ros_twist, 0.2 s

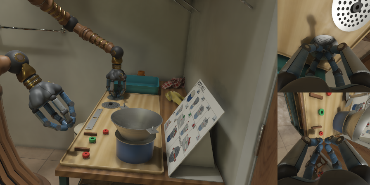R 545 -165 935, 61 10 -78, 68 -56 47, 16, tips 0 -17 178, 18 0 179, 0 18 179, -17 1 179. L 515 531 826, 0 0 -100, -12 -99 0, 14, tips 0 18 177, 18 0 177, 0 -16 177, -17 0 177. Base. Camera 958 -901 1337, -19 93 -31, 97 22 6

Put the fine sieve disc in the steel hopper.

right_twist: {linear: {x: 0.000, y: 0.000, z: 0.000}, angular: {x: 0.00, y: 0.00, z: 0.00}}
right_gripper: {position: 0.016}
right_thumb: {thumb_x: 0.000, thumb_y: 0.000, thumb_z: 0.000}
right_index: {index_x: 0.000, index_y: 0.000, index_z: 0.000}
right_middle: {middle_x: 0.000, middle_y: 0.000, middle_z: 0.000}
right_ring: {ring_x: 0.000, ring_y: 0.000, ring_z: 0.000}
left_twist: {linear: {x: 0.000, y: 0.000, z: 0.000}, angular: {x: 0.00, y: 0.00, z: 0.00}}
left_gripper: {position: 0.000}
left_thumb: {thumb_x: 0.000, thumb_y: 0.007, thumb_z: 0.005}
left_index: {index_x: 0.010, index_y: 0.000, index_z: 0.007}
left_middle: {middle_x: 0.000, middle_y: -0.009, middle_z: 0.007}
left_ring: {ring_x: -0.007, ring_y: 0.000, ring_z: 0.007}
cmd_vel: {linear: {x: 0.000, y: 0.000}, angular: {z: 0.00}}
